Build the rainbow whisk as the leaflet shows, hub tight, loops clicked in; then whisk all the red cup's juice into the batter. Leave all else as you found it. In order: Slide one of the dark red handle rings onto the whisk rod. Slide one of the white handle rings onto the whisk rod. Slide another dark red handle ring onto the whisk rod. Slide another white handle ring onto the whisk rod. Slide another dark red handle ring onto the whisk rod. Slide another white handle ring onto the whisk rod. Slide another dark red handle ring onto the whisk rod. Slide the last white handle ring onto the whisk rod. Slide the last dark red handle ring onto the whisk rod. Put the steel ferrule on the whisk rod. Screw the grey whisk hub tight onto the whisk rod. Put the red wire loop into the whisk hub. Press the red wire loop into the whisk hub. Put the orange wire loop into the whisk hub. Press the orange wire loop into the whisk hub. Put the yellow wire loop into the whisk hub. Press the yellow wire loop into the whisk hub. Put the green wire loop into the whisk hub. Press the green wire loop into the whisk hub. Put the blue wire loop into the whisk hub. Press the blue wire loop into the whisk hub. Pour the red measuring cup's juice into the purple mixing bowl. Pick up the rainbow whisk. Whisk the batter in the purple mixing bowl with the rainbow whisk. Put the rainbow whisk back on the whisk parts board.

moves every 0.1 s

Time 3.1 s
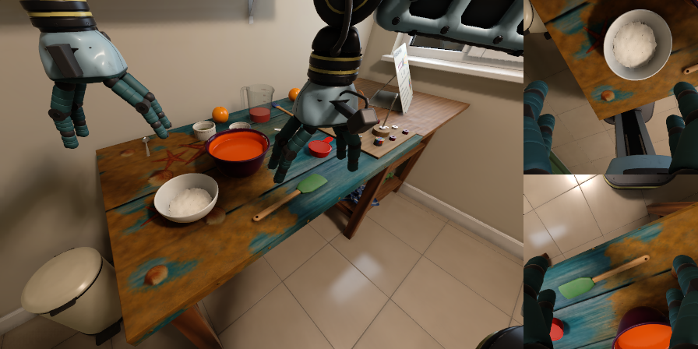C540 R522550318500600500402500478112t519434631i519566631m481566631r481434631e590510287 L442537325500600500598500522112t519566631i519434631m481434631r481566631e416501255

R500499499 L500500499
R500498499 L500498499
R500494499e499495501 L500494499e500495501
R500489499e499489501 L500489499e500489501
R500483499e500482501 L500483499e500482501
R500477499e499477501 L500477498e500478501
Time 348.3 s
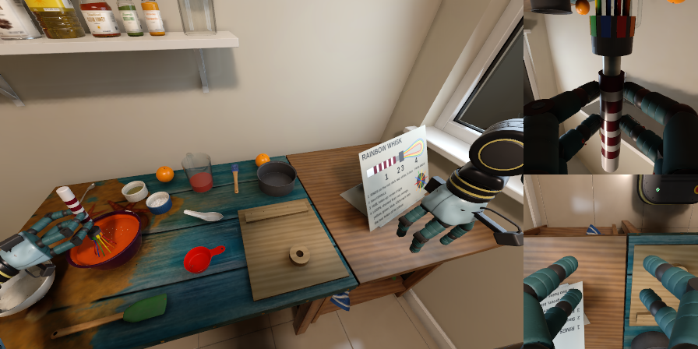C540 R587591309500600500403500478059t519462631i519538631m481537631r481462631e625553245 L385603331552501585415500552015t518516631i519485630m481484631r481515630e414616238

L526500530
L509499538
L492500538
L474499529
L463499516
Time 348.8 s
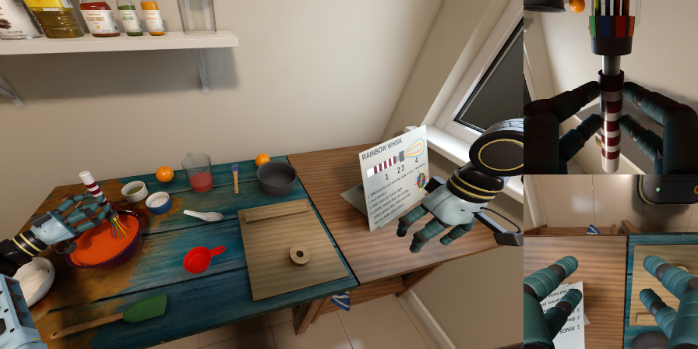C540 R587591309500600500403500478059t519462631i519538631m481537631r481462631e625553245 L384603345553500585415500553015t518516631i519484631m481484631r481515630e413612247

L459498498
L462498481
L475499467
L490499459
L510499461
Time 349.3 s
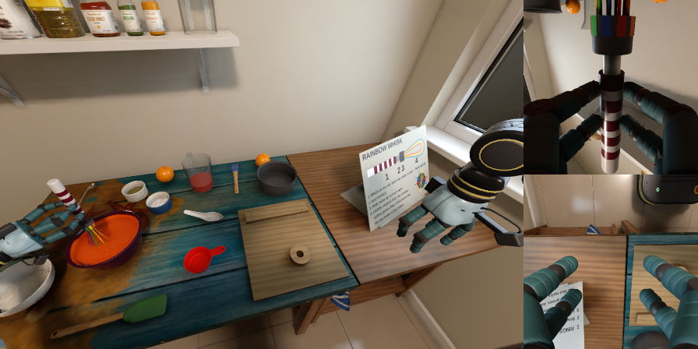C540 R587591309500600500403500478059t519462631i519538631m481537631r481462631e626553245 L373603335552500585415500552015t518516631i519485631m481484631r481515630e405608245

L526499467
L537499483
L542499498
L537499517
L526499530
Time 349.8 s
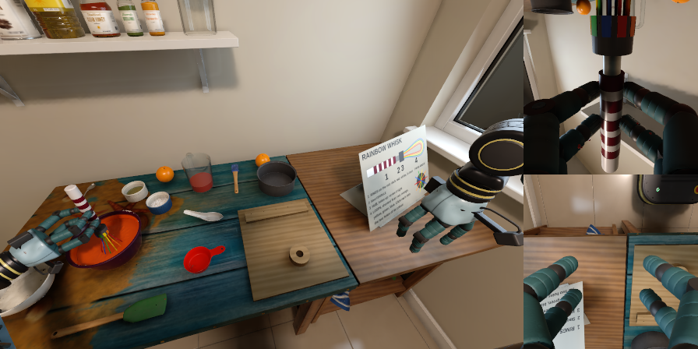C540 R587591309500600500403500478059t519462631i519538631m481537631r481462631e625553245 L387603333552501585415500552015t518516631i519485631m481484631r481515630e416617238

L509499538
L492500538
L474499529
L463499516
L459499498
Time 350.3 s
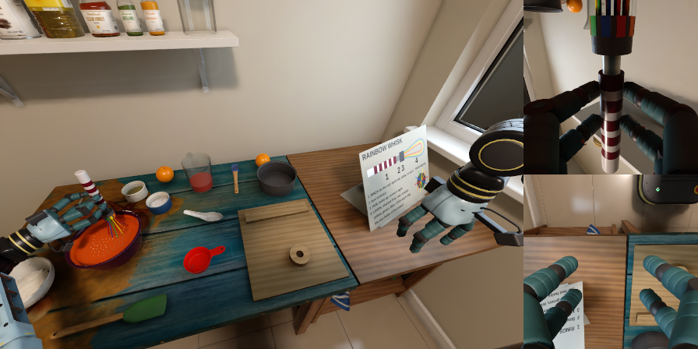C540 R587591309500600500403500478059t519462631i519538631m481537631r481462631e625553245 L380603346553500585415500553015t518516631i519485631m481484630r481515630e410609249

L462498481
L475498467i500525488m500533479r500469481
L490498459
L510499461
L526499467
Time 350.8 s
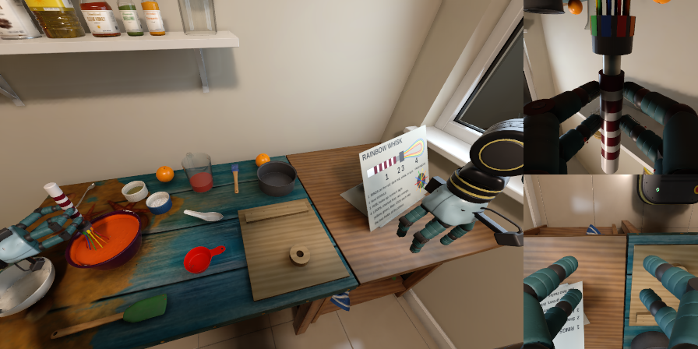C540 R587591309500600500403500478059t519462631i519538631m481537631r481462631e625553245 L375603332552501585415500552015t518516631i519485631m481484630r481515630e407610243

L537499482
L541499498
L537499517
L527500531
L509499538
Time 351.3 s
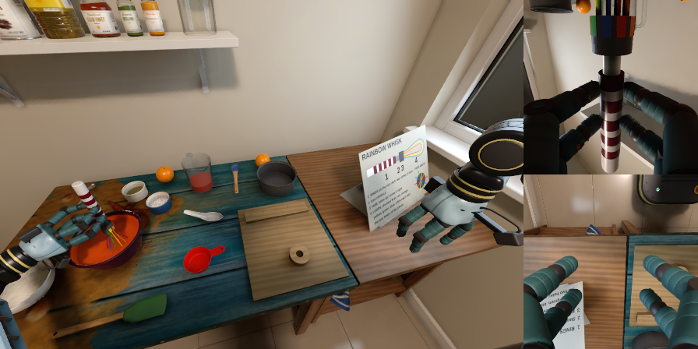C540 R587591309500600500403500478059t519462631i519538631m481537631r481462631e625553245 L389603337553501585415500553015t518516631i519485631m481484630r481515630e417616239

L491500538
L474499529
L463499516
L459499497
L462498481
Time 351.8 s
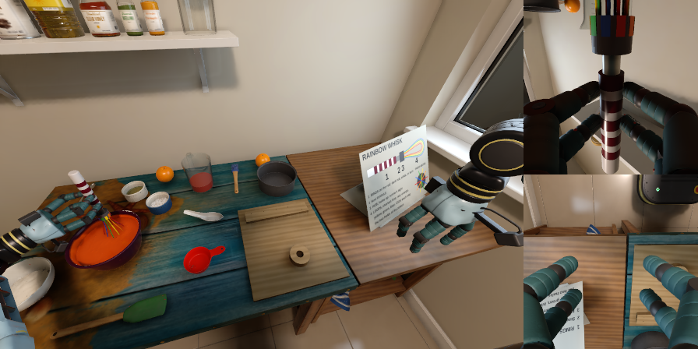C540 R587591309500600500403500478059t519462631i519538631m481537631r481462631e625553245 L377603345553500585415500553015t518516631i519485631m481484630r481515630e408607249

L475498467
L490498460
L510499461
L526499467
L537499482
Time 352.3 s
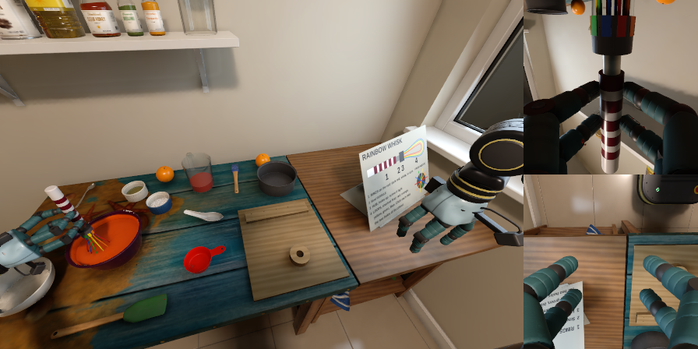C540 R587591309500600500403500478059t519462631i519538631m481537631r481462631e625553245 L377603330552501585415500552015t518516631i519485631m481484630r481515630e409612240

L542499498i500524489
L537499517
L526500531
L508499538
L492500536
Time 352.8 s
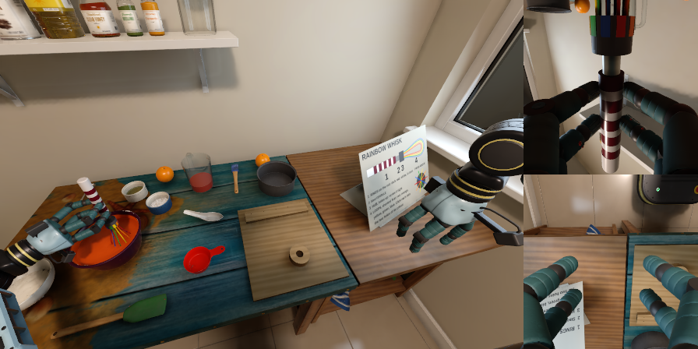C540 R587591309500600500403500478059t519462631i519538631m481537631r481462631e625553245 L389603340553500585415500553015t518516631i519485631m481484630r481515630e416615242

L477499520
L470499501
L477498484
L490498478
L500499482
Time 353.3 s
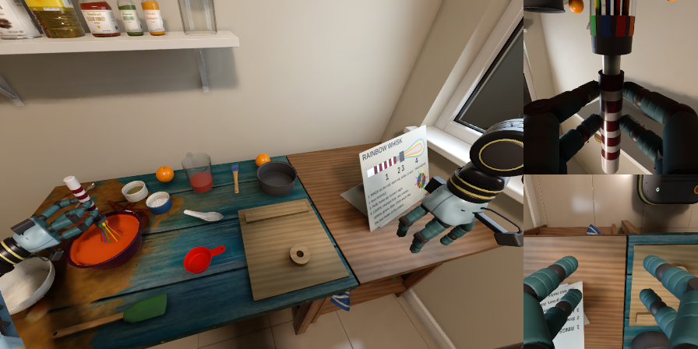C540 R587591309500600500403500478059t519462631i519538631m481537631r481462631e625553245 L381603339553500585415500553015t518516631i519484631m481484630r481515630e410611245

hold
hold
hold
Lm500534478
hold
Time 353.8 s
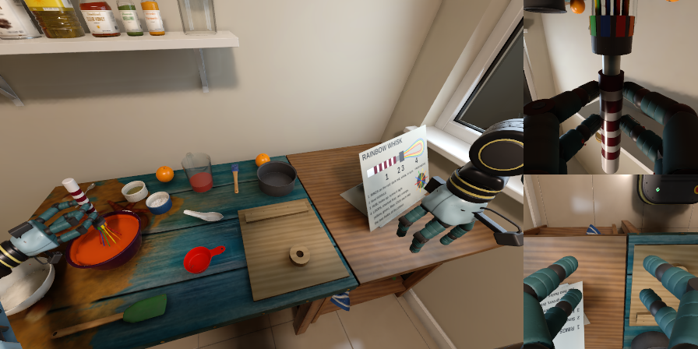C540 R587591309500600500403500478059t519462631i519538631m481537631r481462631e625553245 L381603338553500585415500553015t518516631i519484631m481484630r481515630e411612243

hold
hold
hold
L496500508
L490500514
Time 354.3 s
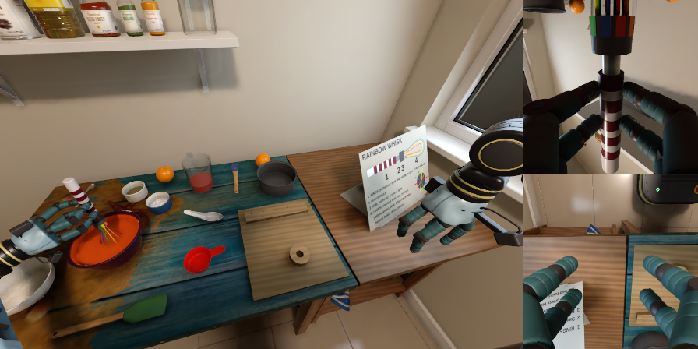C540 R587591309500600500403500478059t519462631i519538631m481537631r481462631e625553245 L380603339553500585415500553015t518516631i519484631m481484630r481515630e410612244

L477499507
L470499491500500500500
L484499471e496502490
L509499460
L535499471500500500500
